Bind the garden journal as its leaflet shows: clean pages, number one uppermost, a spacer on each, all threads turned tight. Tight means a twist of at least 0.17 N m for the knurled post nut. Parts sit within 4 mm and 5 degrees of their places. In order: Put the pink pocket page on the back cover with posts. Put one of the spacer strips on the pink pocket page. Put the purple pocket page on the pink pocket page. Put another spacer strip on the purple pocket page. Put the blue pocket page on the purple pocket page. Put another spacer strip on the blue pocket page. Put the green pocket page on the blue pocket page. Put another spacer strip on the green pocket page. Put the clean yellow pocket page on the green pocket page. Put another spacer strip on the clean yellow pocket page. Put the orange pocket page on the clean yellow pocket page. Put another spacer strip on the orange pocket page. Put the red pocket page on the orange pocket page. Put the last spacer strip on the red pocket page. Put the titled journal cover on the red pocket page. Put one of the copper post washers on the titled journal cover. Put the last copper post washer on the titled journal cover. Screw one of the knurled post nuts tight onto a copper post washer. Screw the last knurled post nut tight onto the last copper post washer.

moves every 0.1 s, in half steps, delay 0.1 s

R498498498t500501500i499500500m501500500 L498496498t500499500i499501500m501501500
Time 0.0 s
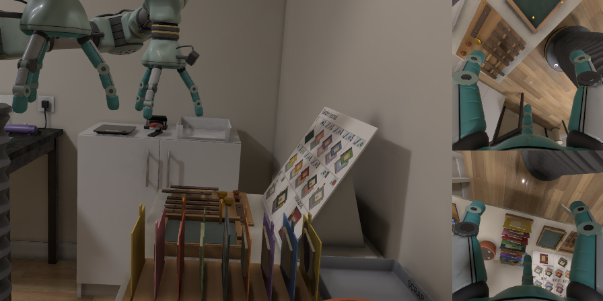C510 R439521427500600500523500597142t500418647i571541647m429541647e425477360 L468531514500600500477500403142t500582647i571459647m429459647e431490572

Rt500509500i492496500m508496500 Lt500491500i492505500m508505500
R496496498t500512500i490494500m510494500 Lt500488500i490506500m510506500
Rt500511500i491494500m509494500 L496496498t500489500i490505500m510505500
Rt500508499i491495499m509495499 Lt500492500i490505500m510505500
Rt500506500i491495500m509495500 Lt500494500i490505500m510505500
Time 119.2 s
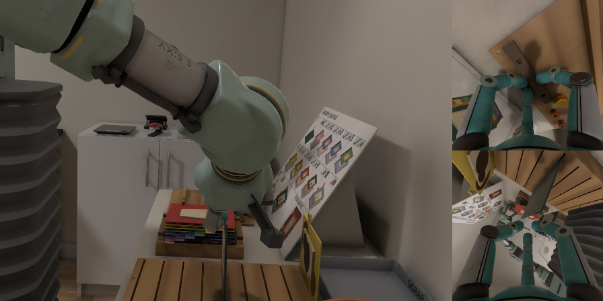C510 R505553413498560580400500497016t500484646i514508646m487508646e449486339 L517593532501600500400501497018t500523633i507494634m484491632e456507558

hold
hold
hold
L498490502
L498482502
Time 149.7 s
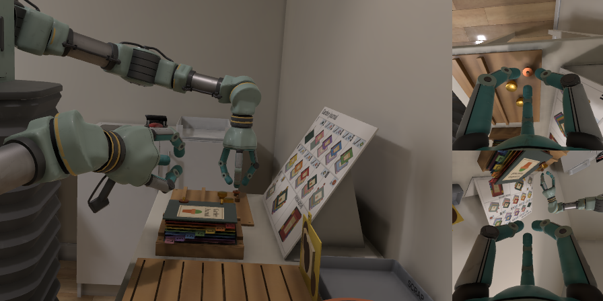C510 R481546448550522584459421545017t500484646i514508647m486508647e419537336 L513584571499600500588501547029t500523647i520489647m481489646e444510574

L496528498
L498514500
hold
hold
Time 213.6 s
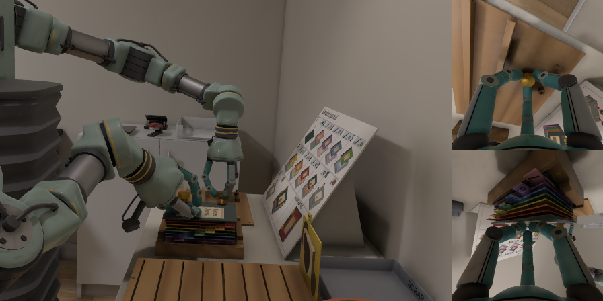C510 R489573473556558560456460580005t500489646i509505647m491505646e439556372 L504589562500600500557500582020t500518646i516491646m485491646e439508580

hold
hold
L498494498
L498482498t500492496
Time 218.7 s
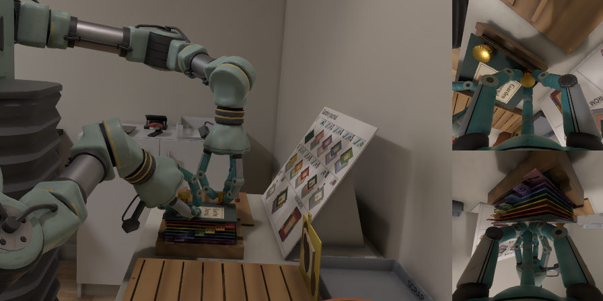C510 R489573473556558560456460580005t500489646i510505646m491505646e439556372 L503571494498600502551500586020t500518646i516491645m484492646e462498548

R498502500t500494502 L496498500500630500500t500487494i487509492m515509492
L498498502500630500500
L498498502500632500500
L498498502500632500500
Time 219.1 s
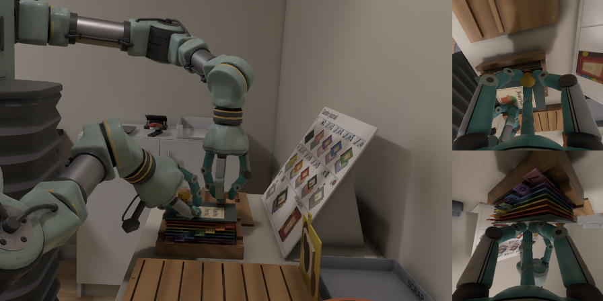C510 R489573473556558560456460580006t500489646i510505646m491505646e439556372 L503571494500600503597500525019t500518645i516492645m485491646e462494547

L498498500500630500500
L498498500500630500500
Rt500495503 L498498500500630500500
L498498500500630500500
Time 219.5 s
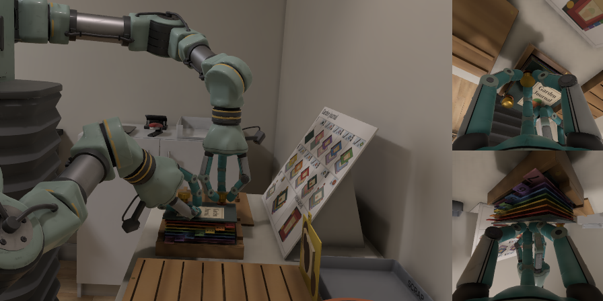C510 R489573473556558560456460580006t500489646i510505646m491505646e439556372 L503571495501600502586500450019t500518645i516491645m485492646e463490547

L498498502500630500500
L498498500498630500500
L498498500498632500500
L498498500498632498500
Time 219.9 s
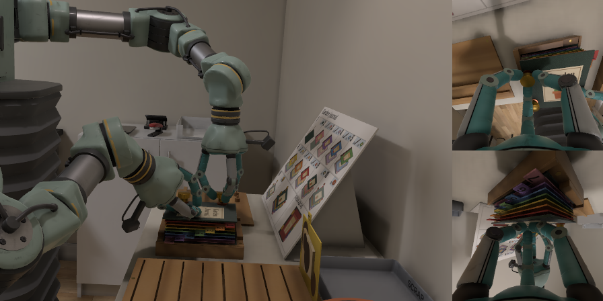C510 R489573473556558560456460580005t500489647i510505646m491505646e439556372 L503571495502600501526500403019t500518645i516491645m485491646e463487547

L498498500500630498500
L498498500500630500500
Rt500495502 L498500500500630500500
L498498500500630500500
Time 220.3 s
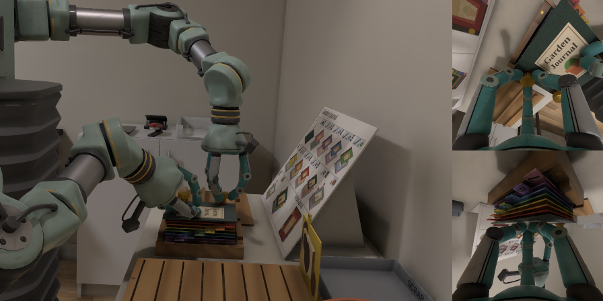C510 R489573473556558560456460580005t500489647i510505646m491505646e439556372 L503571495502600498451500413019t500518645i516491645m485491646e463484547

L498498500500630500500
L498500500500632500500
L498500500498628500500
Ri500501500 L498498500498604500500
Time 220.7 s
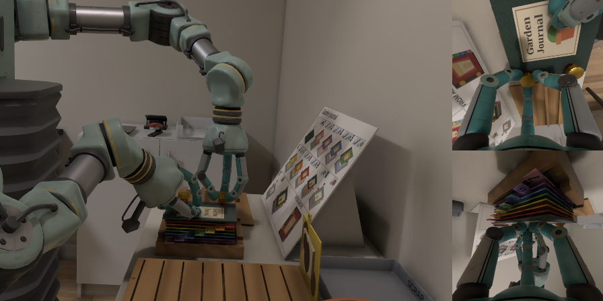C510 R489573473556558560456460580005t500489647i510505646m491505646e439556372 L503572495500600498404499473019t500518645i516491645m485491646e463483546

L498498500500576500500
Rt500494502 L498498500500554500500
L498498500500546500500t500492496i493507496m510506495
L496500500500544500500e504494488
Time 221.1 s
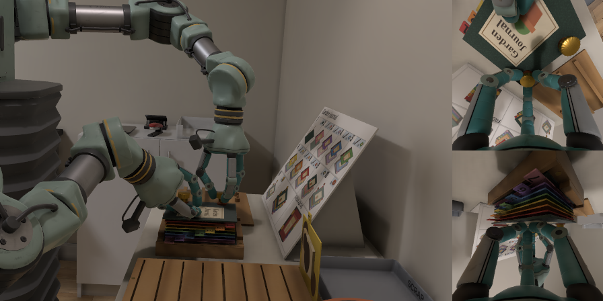C510 R489573473556558560456460580005t500490646i510506646m491505646e439556372 L503572495499600498403499525019t500518645i516491645m485491646e463482545

L494500498500542498500e505454466
L494500500500528498500t500490495i491507495m511506494e505444460
L494498502500514498500t500489495i489508494m514508493
Lt500487494i486510492m517510491
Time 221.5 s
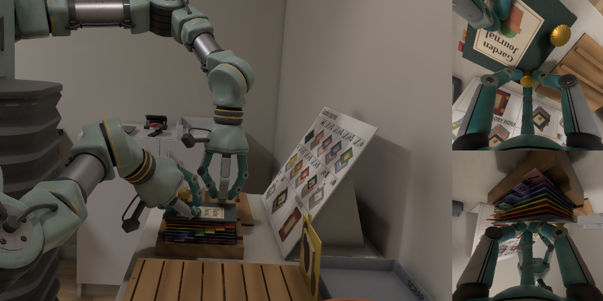C510 R489573473556558560456460580006t500489646i510506646m491505646e439556372 L503572495499600498412500548020t500518645i516491645m484491646e464476541

Lt500486493i485511491m518511490
hold
Lt500489495i487509493m515509492
Lt500495498i494504497m506504497
Lt500501500i501500500m499500500
Lt500502500i502499500m498499500
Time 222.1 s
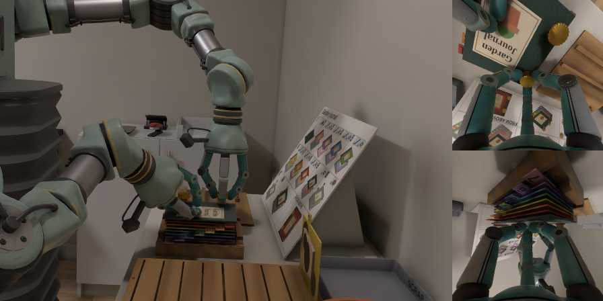C510 R489573473556558560456460580006t500489646i510506646m491505646e439556372 L503572495499600498413501550020t500517645i516491645m484490646e464473540

L496498500t500503500i503499500m498499500
L496498500500488500500t500504500i503499500m497499500e502512502
L498498500500470500500t500505500i504498500m495498500e500520510
L498498500500436500500t500505501i503498501m495498500
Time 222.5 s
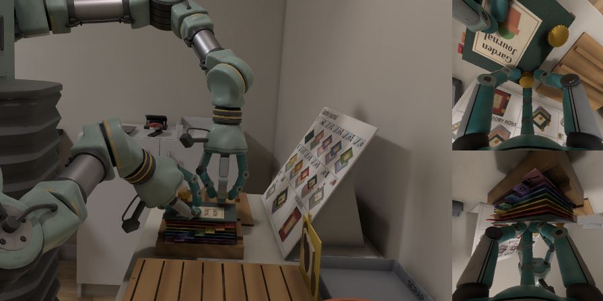C510 R489573473556558560456460580006t500489646i510506646m491505646e439556372 L503572495499600498411500546028t500521645i519489646m481489646e464474540

L498498500500402500500i503498501
L498496500500376500500t500502501m499499501
L498496502500366500500
L498496502500364500500t500501500
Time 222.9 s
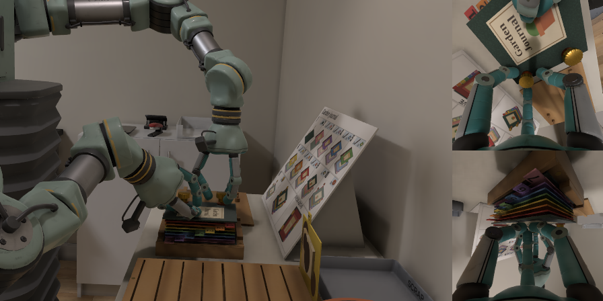C510 R489573473556558560456460580006t500489646i510506646m491505646e439556372 L503572495500600498400500490036t500525646i522487646m477487646e464475542

Rt500495503 L498498500500364500500
L498498500500364500500t500501500
L498498500500364500500
L498498500500364500500
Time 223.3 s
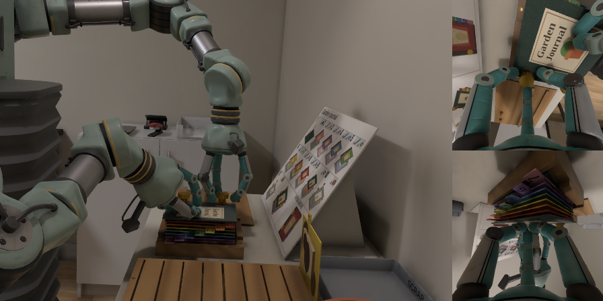C510 R489573473556558560456460580006t500489647i510506646m491505646e439556372 L503571495502600499439500421036t500526646i523487646m477487647e463475542

Rt500495502 L496498500500364500500
L496498500500364500500
R498500500 L498496500500364500500
L498496500500364500500e504502490
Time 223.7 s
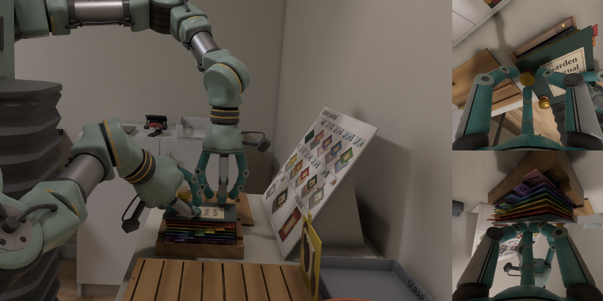C510 R489573473556558560456460580005t500490647i510506646m491505646e439556372 L503571495502600500515500401036t500526646i523487646m477487647e464476542

R498502500 L498496500500362500500
L498498500500362500500
L498498500500364500500
L498498500500364500500
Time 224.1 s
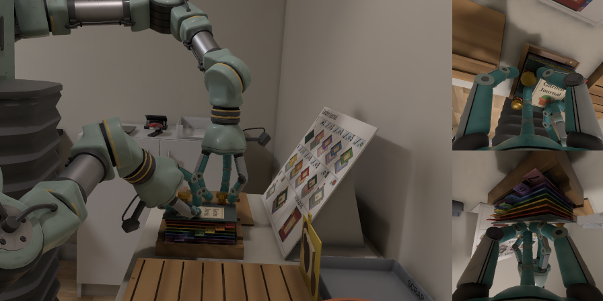C510 R489573473556558560456460580006t500489647i510506646m491505646e439556372 L503571495501600501583500444036t500526646i523487646m477487647e464476541

L498498500500364500500
L498498502500364500500
L498498500500364500500
L500496500500364500500
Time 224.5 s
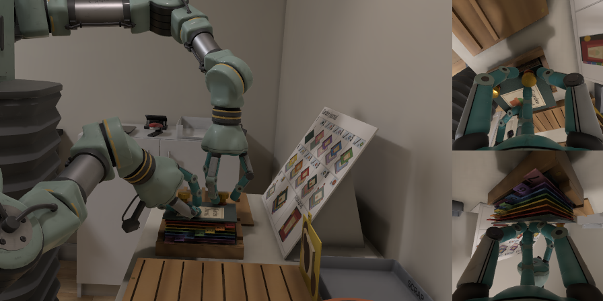C510 R489573473556558560456460580006t500489647i510506646m491505646e439556372 L503571495500600502598500521036t500526646i523487646m477487647e464477541

L498496500500364502500e502506496
Rt500494501 L498498502500364502500
L498498502500364500500
Rt500494502 L498498500502364500500
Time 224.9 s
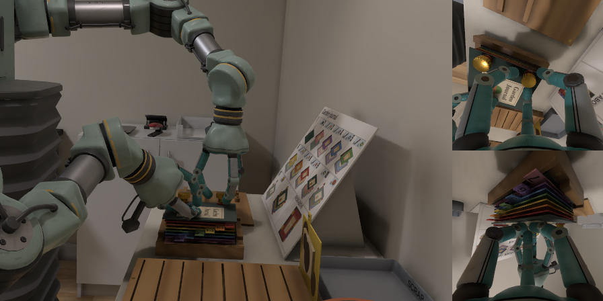C510 R489573473556558560456460580006t500489646i510506646m491505646e439556372 L503571495498600501552500585036t500526646i523487646m477487647e464478541

R498500500 L498496500500364500500t500498500i498501500m503502500
Rt500498501i498498499m502499499 L498498500500364500500t500490500i496502500m505503500
Rt500499501i500499500m499500500 L498498500500366500500i496502500
R498502500 L496498500500392500500t500495500i496502500m505503500
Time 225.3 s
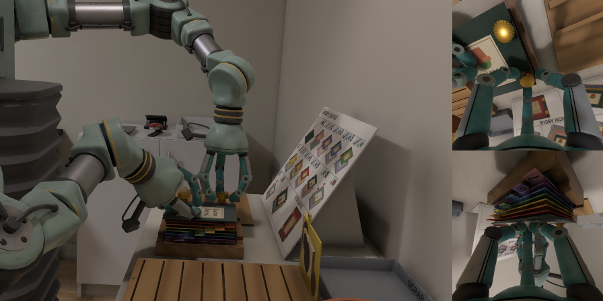C510 R489573473556558560456460580005t500489646i509505646m491505646e439556372 L503571495498600499473500596029t500521647i520488646m480488647e464479543

R498502500 L498496500500428500500t500498500i496502500m505503500
Rt500498502 L496496500500458500500t500501500i496502500m501501499
Ri501500501 L496498500500472500500t500497499i498501499m504503498
L496498500500474500500t500492497i493504496m509507495e500532510
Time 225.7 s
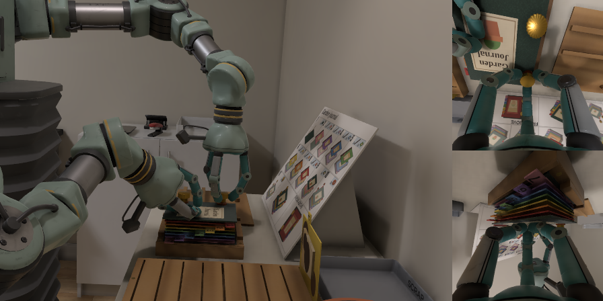C510 R489573473556558560456460580005t500490646i509505646m490505646e439556372 L503571495499600499435500576023t500519647i517491647m483489647e463480544

Rt500497502i501500501 L496498496500478500500t500489496i489506494m514509493e495572528
L496498498500476500500e487620538
Rt500496502 L498496502500474500500t500490495m514509492e483626532
L498496504500472500500i490505495e482604520
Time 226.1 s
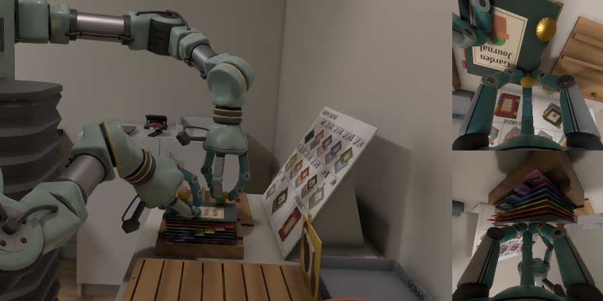C510 R489573473556558560456460580005t500491646i509505647m490505646e439556372 L503571494499600499425500566020t500517647i515492645m483490647e462489548

Ri502501500 L498496502500472500500e486580506
Rt500495502 L498496500500476500500t500493497i492503496m511508494e488570498
L498498502500484500500t500494497i493503497m509508495
L498500502
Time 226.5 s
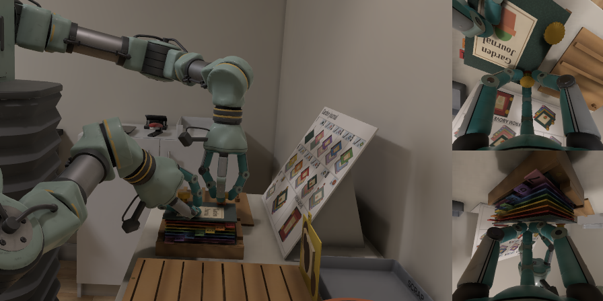C510 R489573473556558560456460580005t500491646i509506646m490505646e439556372 L503571495499600498416500554020t500517646i516492646m484489647e460505551

Rt500494502
L498500500500512498500t500493497i492503496m510508495
L498502500500554500500i491503496m510509494
Ri501500501 L498500502500596500500m511509494
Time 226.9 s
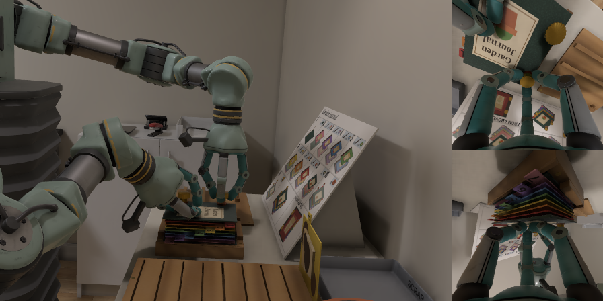C510 R489573473556558560456460580006t500490646i510506646m490505646e439556372 L503571495499600498417500556020t500517646i515491645m484489647e459508551

Rt500494502 L498500502500626500500t500491496i490505495m513509493
L498500500500634500500t500489495i489506494m515509492
Ri501499500 L498500500500636500500i488507494m517510491
L498500500500636500500
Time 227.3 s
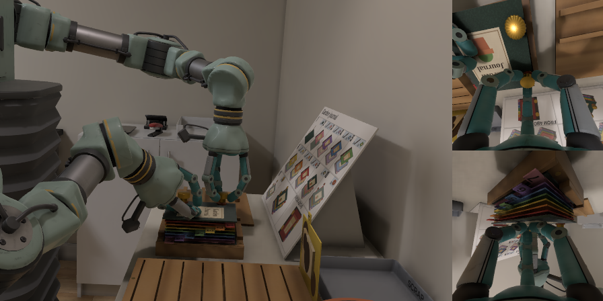C510 R489573473556558560456460580006t500489646i510506647m490505646e439556372 L503572495498600499474500597019t500517646i515491645m483490647e460504550

L498500500500638500500t500489495
L498500500500638500500
L498500498500638500500
L496500498500638500500
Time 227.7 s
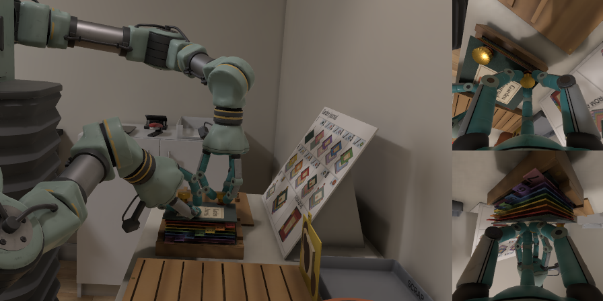C510 R489573473556558560456460580006t500489646i510506647m490505646e439556372 L503572495498600501553500585019t500517646i515491645m483490647e462498549

L496500498500638500500
Rt500494503 L496500498500636500500
L496500498500636502500
L496500498500636502500i489505495m516508492
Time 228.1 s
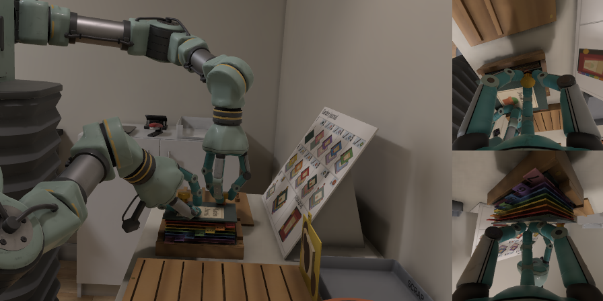C510 R489573473556558560456460580006t500489646i510506647m490505646e439556372 L503572495500600502598500520019t500517646i515492645m484490646e462493548

Ri500499500 L494500498500638502500
L494500498500638500500
L494500500500638500500
L494500500500638500500
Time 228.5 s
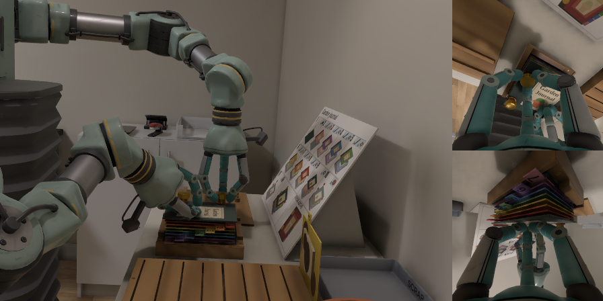C510 R489573473556558560456460580006t500489646i510505647m490505646e439556372 L503572495501600502581500442019t500517646i515492645m484490646e463489547

L494502500500638500500
L494502500500636502500
R500500500 L494500500500636502500
L494500502500636502500
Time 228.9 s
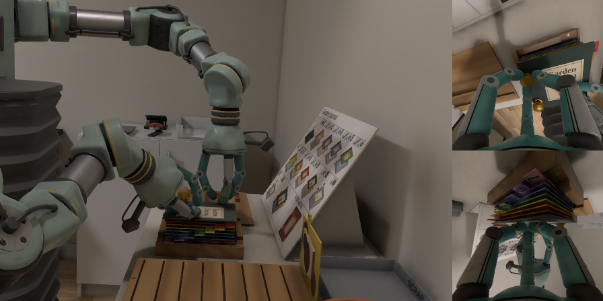C510 R489573473556558560456459580006t500489646i509505646m490505646e439556372 L503572495502600501513500401019t500517646i515492645m484490646e463486547

R500502500i500501500 L494502502500638500500
L494502502500638500500
L496500502500638500500
Rt500493503 L496502502500636500500e500504500
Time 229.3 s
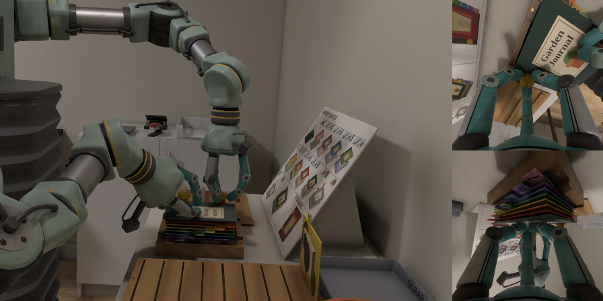C510 R489573473555558560456459580006t500489646i509506646m490505646e439556372 L503572494502600499436501423019t500517646i515491646m485490646e463484546

L496502502500636500500
L498502502500636500500
L498502502500638502500
L498500502500624502500
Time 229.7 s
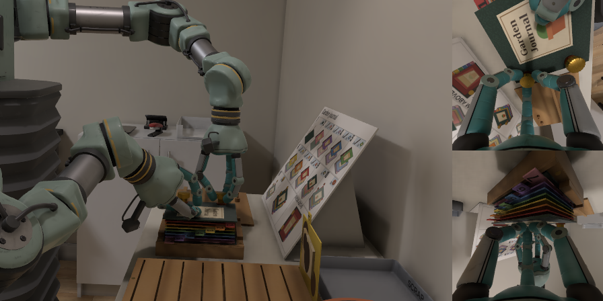C510 R489573473556558560456460580006t500489647i509506647m490505646e439556372 L503572495501600498400501493019t500517646i515491645m484489646e463483546

L498500502500584500500
hold
hold
hold
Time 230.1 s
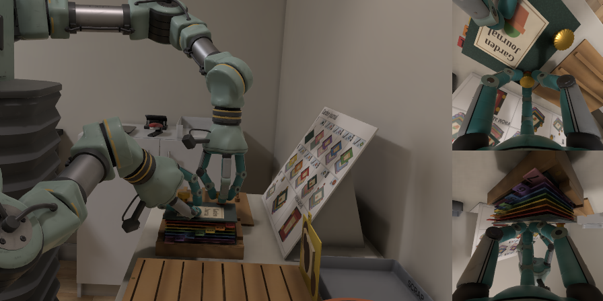C510 R489573473555558560456460580006t500489647i509506647m490505646e439556372 L503572495500600498408500539019t500516646i515491646m484489646e463482545

hold
Lt500493497i493503497m510506495
L498498500t500498499i498501499m502501499
Lt500501500i501500500m499500500
L500498500500496500500t500503500i502499500m498499500
L500498500500484500500t500504500i503498500m497499500
L498496500500464500500t500505500i504497500m496498500
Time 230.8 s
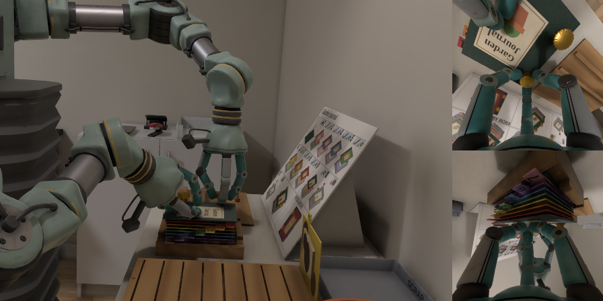C510 R489573473556558560456460580006t500489647i509506647m490505646e439556372 L503572495499600498408500538024t500519646i517490646m482488647e463482545

L498496500500430500500t500505500i504497500m497499500
L498496500500398500500i502499501m498500500
L498498500500376500500
L498498500500368500500i501500501
